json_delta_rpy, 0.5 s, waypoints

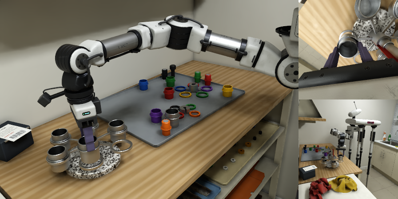R 577 509 140, -1 0 -100, 92 -40 0, 50. Base. Camera 9 853 541, 63 -65 -41, -73 -68 -5

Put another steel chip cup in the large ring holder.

{"arm": {"position": {"x": 1.9, "y": 0.7, "z": -18.2}, "grip": 0.36}}
